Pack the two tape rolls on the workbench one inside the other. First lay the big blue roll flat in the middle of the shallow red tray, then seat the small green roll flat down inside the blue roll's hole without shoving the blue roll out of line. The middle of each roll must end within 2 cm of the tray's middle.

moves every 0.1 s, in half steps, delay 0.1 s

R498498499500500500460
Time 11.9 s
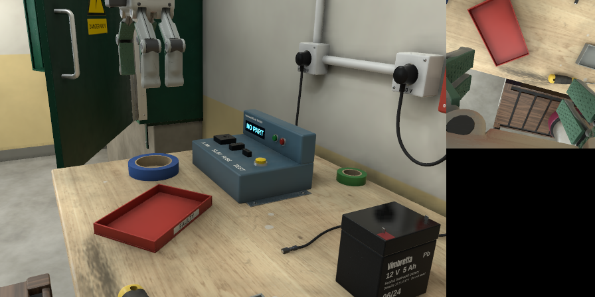C518 R475519394500600499544499410112

R496502505500502500460
R494506515500508500460
R488518536500516500500
R482530560500524500500
R476540576500530500460
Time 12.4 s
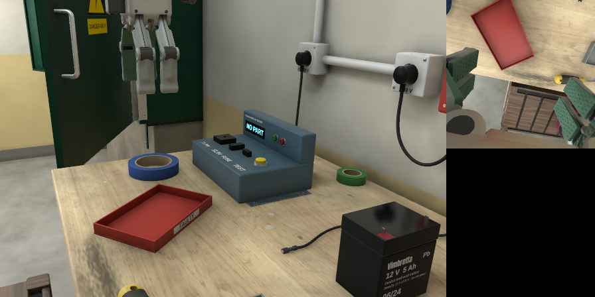C518 R473524401500600499534499406084

R474546586502536501466
R472548590502538501500
R472548590502538501500
R471548592503538499500
R473548593503538499500
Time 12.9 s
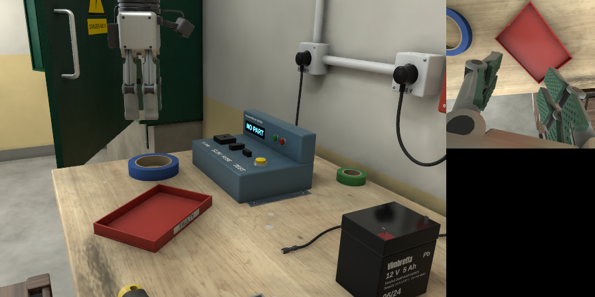C518 R466537425500600499500499400050

R473548593502538501500
R474548591504538501500
R472550590504538501500
R473550588502540501500
R478556575502534501500
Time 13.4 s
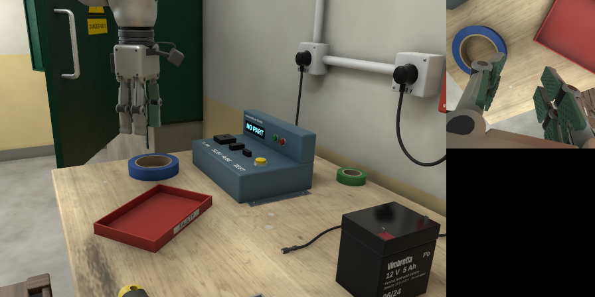C518 R458553452500600499463499407050

R484562556503524499500
R489556532503514499500
R494542515
R499522504
R499506497502500501500
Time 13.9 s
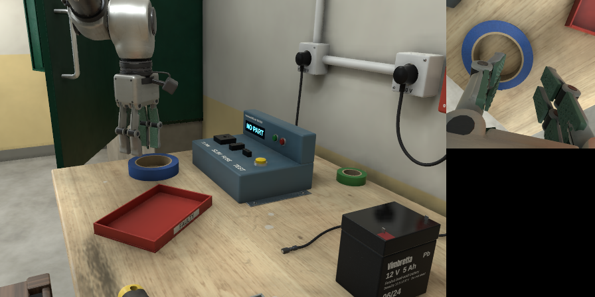C518 R456564458500600499455500411050

hold
R499496497
hold
hold
hold
R498492495
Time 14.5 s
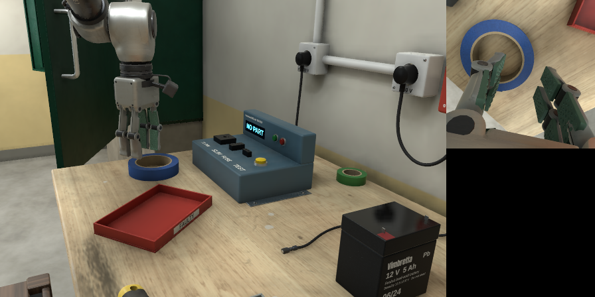C518 R456565458500600500455500411050

hold
R500494496
hold
hold
R500508496
R499522493
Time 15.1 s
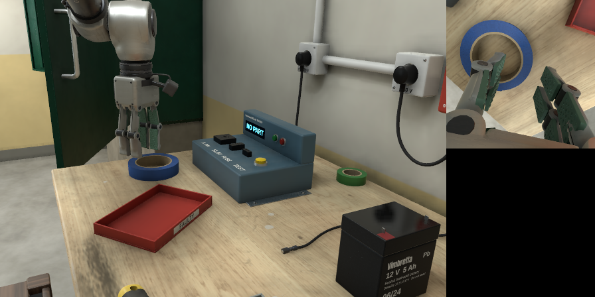C518 R456565458500600500455500411050

R499540493
R500548496
R500542496
R500528496
R499512497
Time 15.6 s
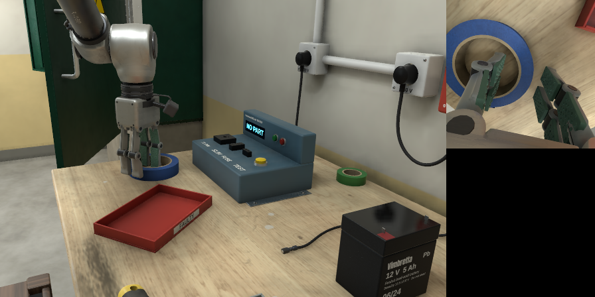C518 R456576457500600500455500411050

R499502497
hold
R499496497500500500460
R499496497500500500460
R501496498500500500460
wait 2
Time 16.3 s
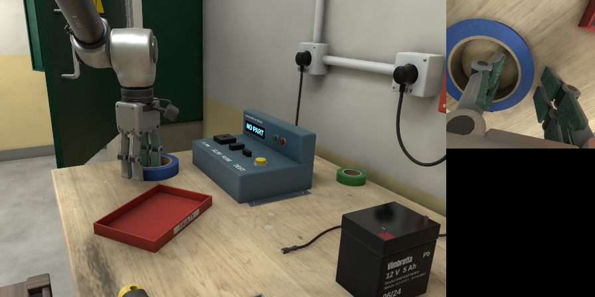C518 R457577457500600500455500411046

R499496497500500500460
R499496497500500500475
hold
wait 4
R499486497
R500470496
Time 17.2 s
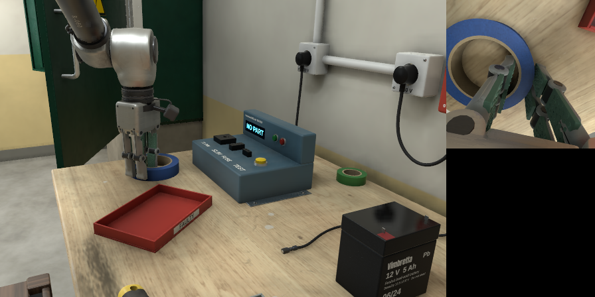C518 R457576457500600499455499411024

R500446489
R503434477
R507448445499500497500
R514474413498500495500
R517490395498500495500
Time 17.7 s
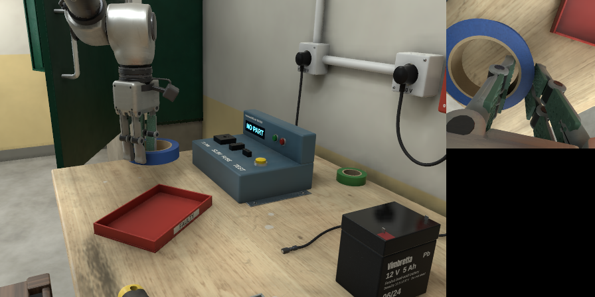C518 R458565447501600499455500411024

R517494393498500495500
R517496393498500495500
R517498393498500495500
R517498393497500497500
R519498395495500496500
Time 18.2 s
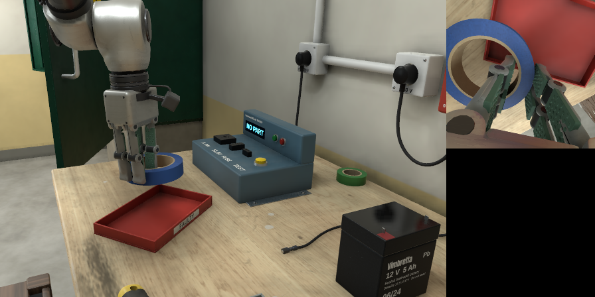C518 R463565419505600498455501411024

R517500405496500494500
R513506419
R508514449
R503518477
R499512493
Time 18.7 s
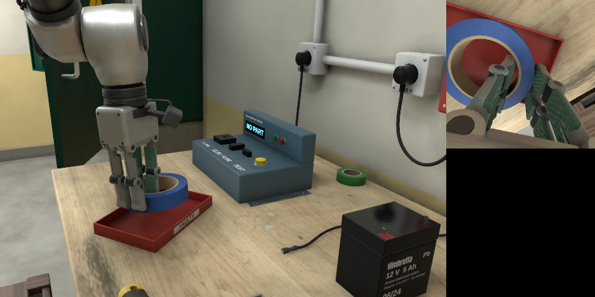C518 R467568402507600496455500411024

hold
hold
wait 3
R497498501
hold
hold
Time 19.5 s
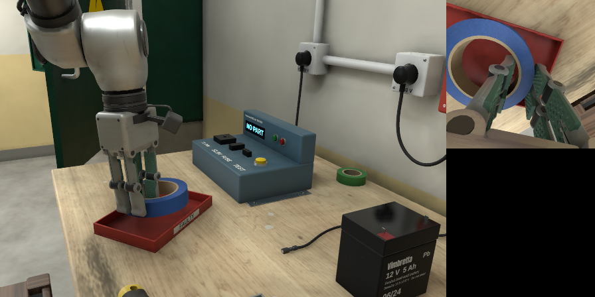C518 R466569402507600496455500411024

hold
R503498499
R505502498
R505506498
R501508498
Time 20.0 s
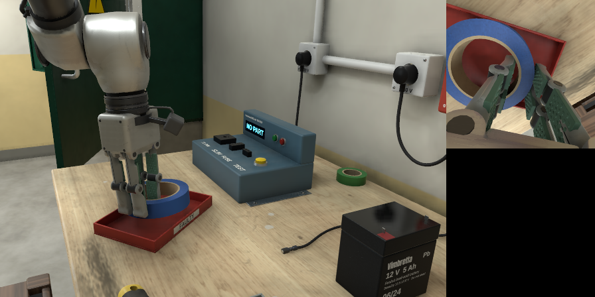C518 R467570402507600496455500411024

R496508500
R493506501
R496508500503500503500
R499512497505500509500
R501516496506500511500
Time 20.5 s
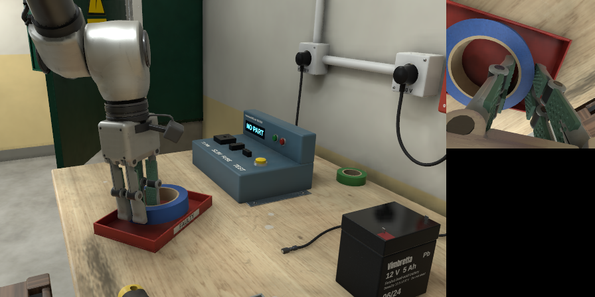C518 R467573403505600498455500411024

R503514497505500509500
hold
R501498498502500501500
hold
hold
R498498499500502500518
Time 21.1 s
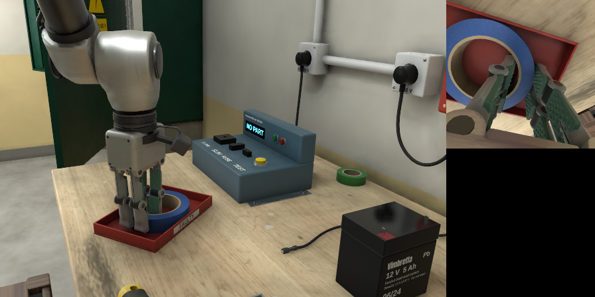C518 R467575402500600500455500411024

hold
hold
R499496497
hold
hold
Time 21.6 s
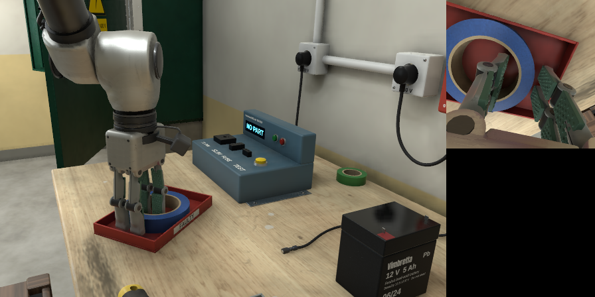C518 R467575402500600500454500411042

R499496497
R499484497
R501468498500498500485
R506442500
R515428500500496500500
R524440499501484498500
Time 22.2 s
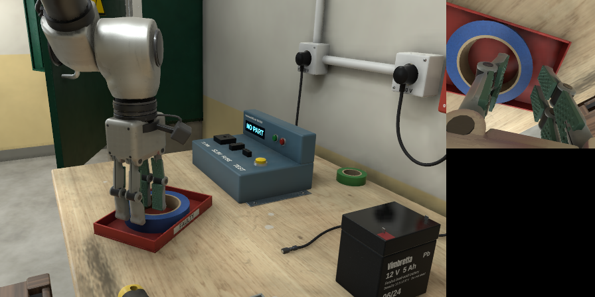C518 R468567403500600500455500410042

R532466502501470496500
R535486503500464494500
R542492504501462492500
R546496504503462493500
R548498504502462494500
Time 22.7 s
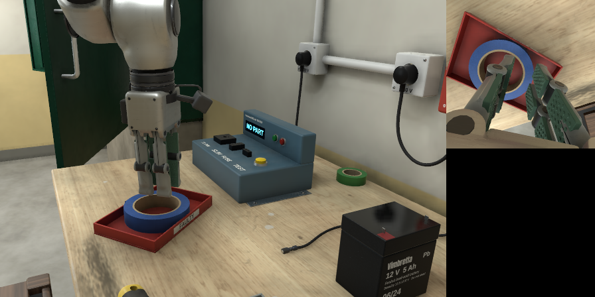C518 R478560404504600502483502402027

R546498504502462494500
R547498502501464492500
R547496502501464492500
R548496504503462493500
R548496504503462493500
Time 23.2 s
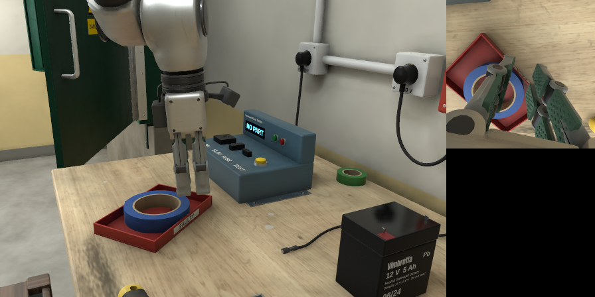C518 R491561405508600505517504402027

R548496504503462493500
R548496504502462494500
R546498504500462494500
R546498504501464492500
R545496505503464493500
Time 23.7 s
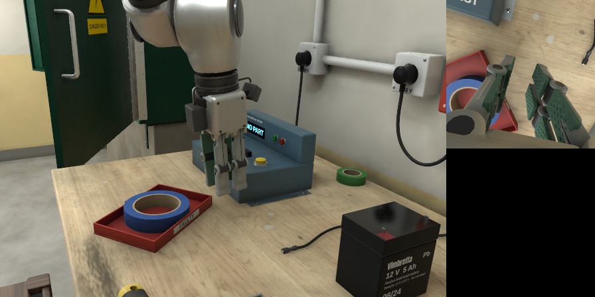C518 R504561406510599510550504414027

R546496508503462493500
R546498508503462493500
R544498509500462494500
R545496512503462493500
R552496517506464491500
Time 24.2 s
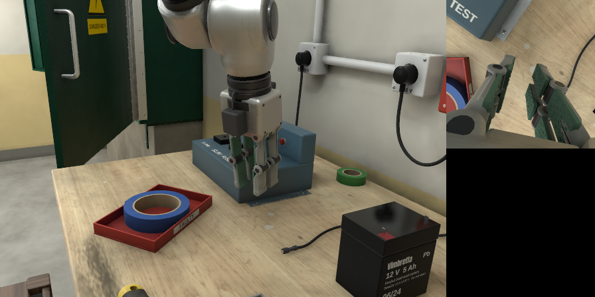C518 R516561409510598515577502436027

R562496523510468491500
R573498534517472490500
R582498544524474488500
R585498552529474488500
R585498556529474488500
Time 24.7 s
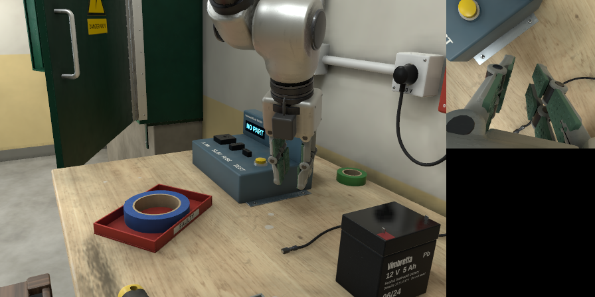C518 R535561418512594532592502460027

R582498559528474490500
R579500560526476489500
R569502564523480490500
R556504570518484492500
R541508575512490496500
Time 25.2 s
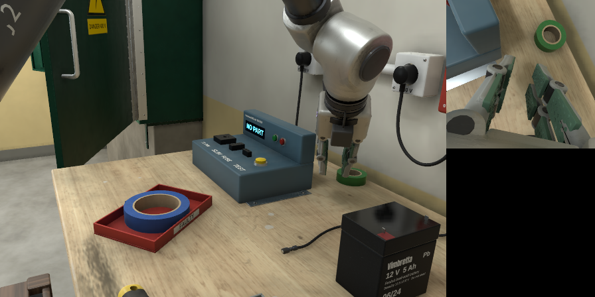C518 R556562435510583555598500481027

R531512579
R523514581
R518514578
R512510561
R506504539
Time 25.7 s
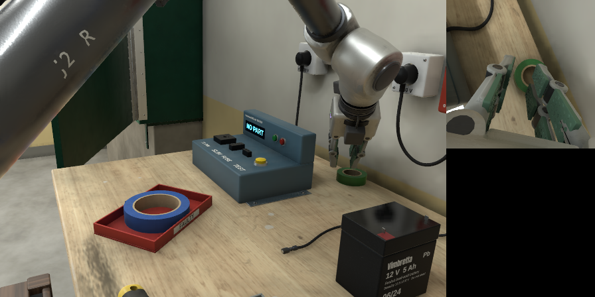C518 R563567455509581558599500484027

R501498518
R498498506
hold
hold
R500502500
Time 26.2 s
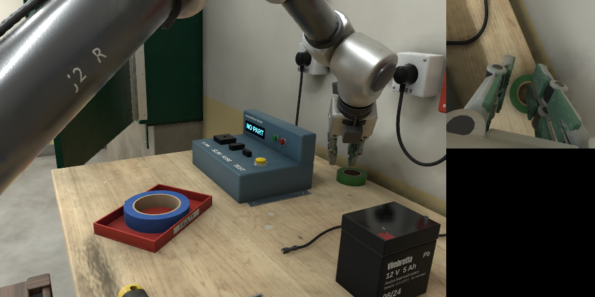C518 R564567459509581558599500484027

R500508500
R500516500
R500518500
R500518500
R500512500
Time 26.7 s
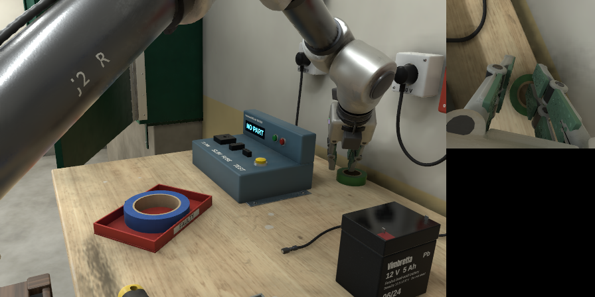C518 R564572459509581558599500484027

R499506497
hold
hold
R498496499500500500483
R498496499
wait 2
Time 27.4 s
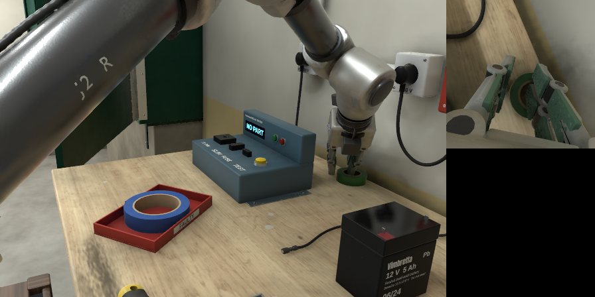C518 R564573459509581558599500484027

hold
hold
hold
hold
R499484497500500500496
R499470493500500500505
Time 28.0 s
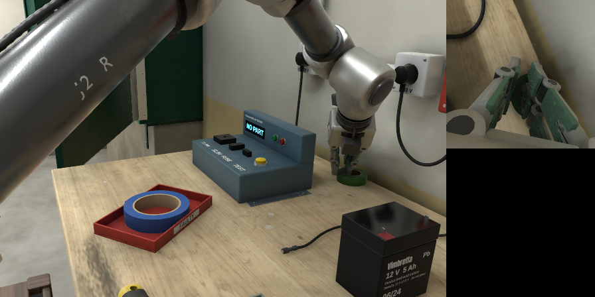C518 R564573459509581558599500484014

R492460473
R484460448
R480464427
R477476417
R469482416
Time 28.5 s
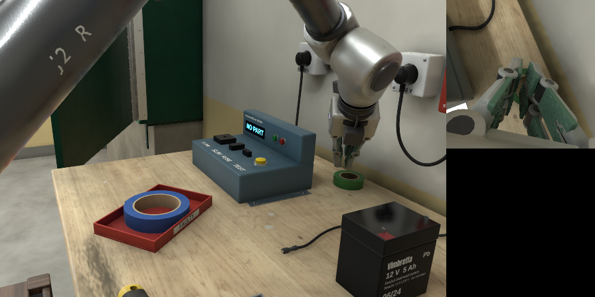C518 R561564446510581558599500484009

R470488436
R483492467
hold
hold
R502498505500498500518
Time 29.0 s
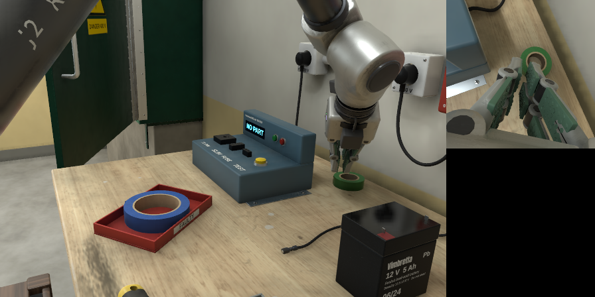C518 R557563437509581558599500484009

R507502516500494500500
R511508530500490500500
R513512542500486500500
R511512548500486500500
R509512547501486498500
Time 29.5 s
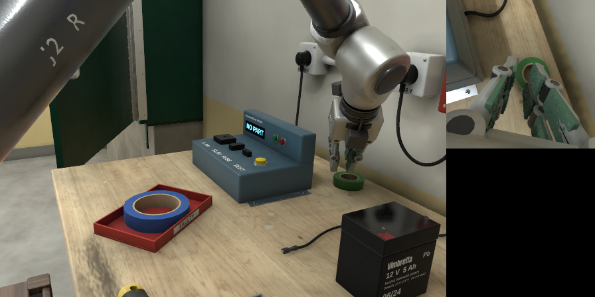C518 R560566447503581558600500494027

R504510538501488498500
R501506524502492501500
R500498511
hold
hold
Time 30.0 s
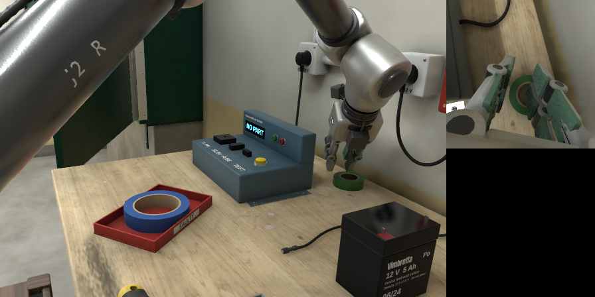C518 R561568452500581559600500499027

hold
R499502497
R499508497
R498516499
R498516499
R499514497
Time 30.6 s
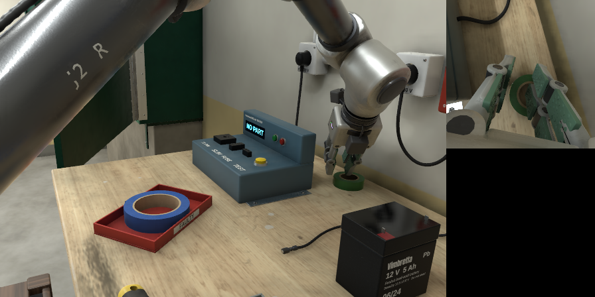C518 R561571452500581559600500499027

R501510498
R501506498
hold
hold
R498496499500500500483
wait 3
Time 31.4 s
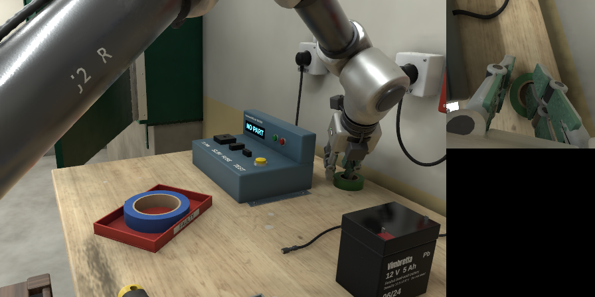C518 R561573452500581559600500499027

R499496497
hold
hold
hold
R498484499500500500496
R498470495500500500505
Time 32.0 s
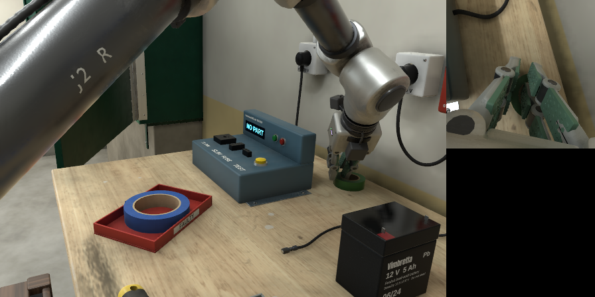C518 R561573452500581559600500499014

R497460471
R495458444
R491464425
R484472418
R470480414498492499500
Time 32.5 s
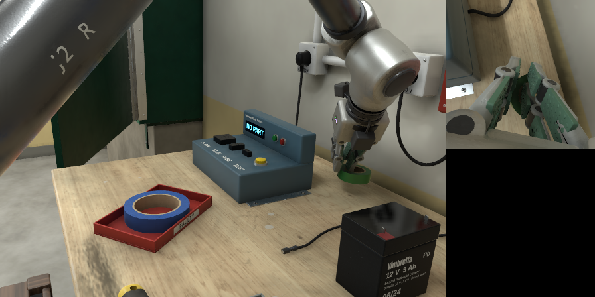C518 R559564438500580559600500499013

R453482418498484499500
R433488425498474499500
R416490431499466502500
R405492436499464502500
R403492437499464502500
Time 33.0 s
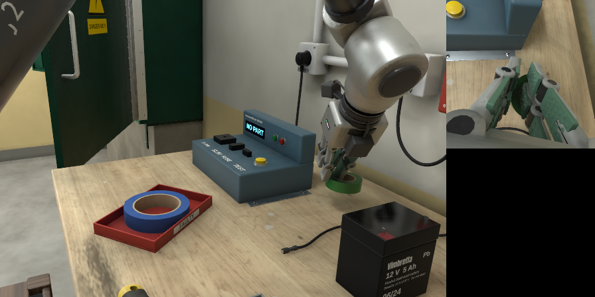C518 R544561421489581558598499519013

R398492444497462501500
R394494453497462501500
R391496467500472500500
R388496478500482500500
R385496490499488502500
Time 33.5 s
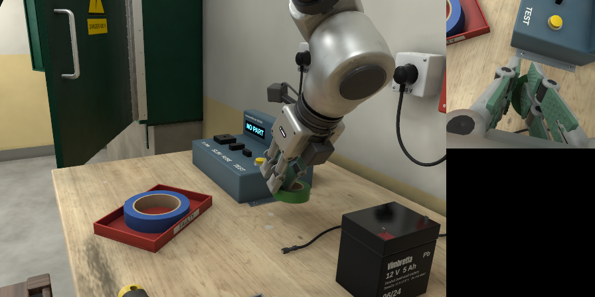C518 R518560408474581553589499545013

R386496499499490502500
R386498504499490502500
R387498506500490500500
R387498508500490500500
R387496506499490502500
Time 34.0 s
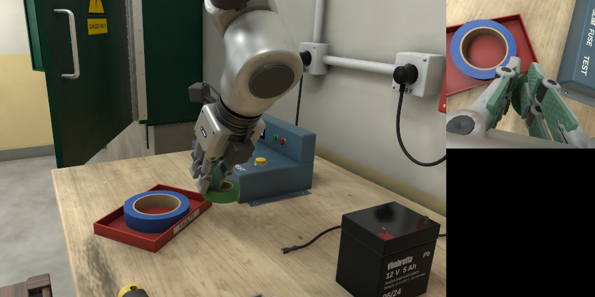C518 R488560409470581550585499553013

R396498506499490502500
R410502505500492500500
R441512502
R472518500502498501500
R492512499
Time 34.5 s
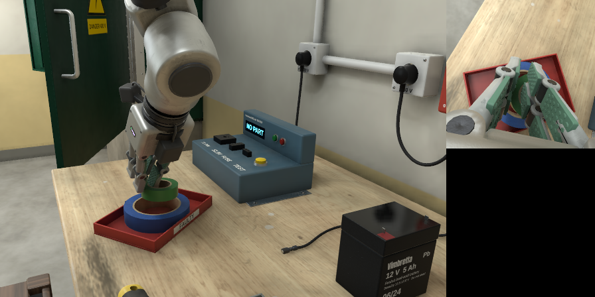C518 R466562410467581548582499558013

R498502499
hold
hold
R501502498
R503508499
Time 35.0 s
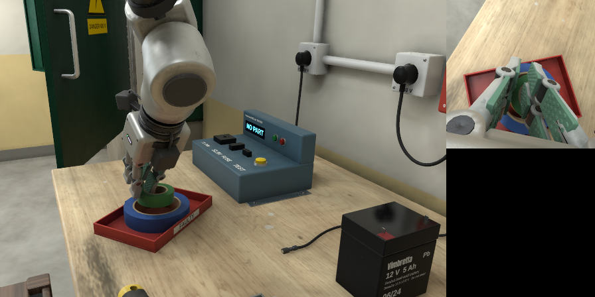C518 R466564410466581548581500558013

R504514501
R504514501
R504514501
R504512501
R502514501
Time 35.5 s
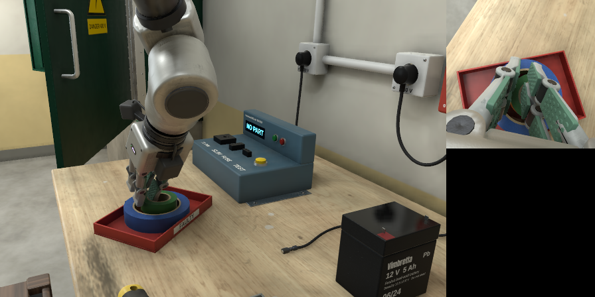C518 R467568411466581548581500558013

R499514497
R499512497
R499510497
hold
hold
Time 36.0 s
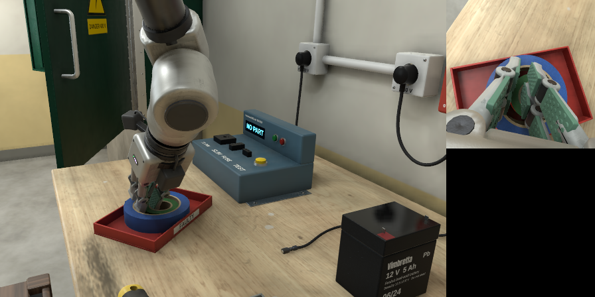C518 R467572411466581548581499558013

R498498499
hold
R498498499499500502510
R498498499499500502503
hold
R499490497
R499478497
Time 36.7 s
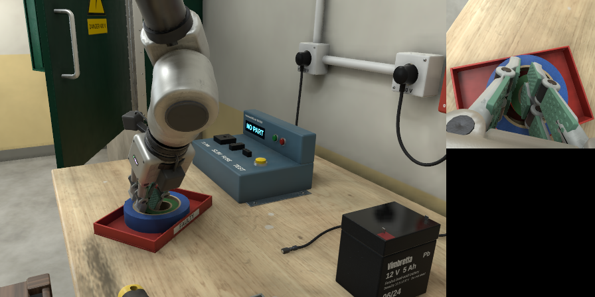C518 R467572411466581548582500558016

R499462497
R500450496500500500540
R508434486500500500540
R513424477500500500540
R518426473501500498540
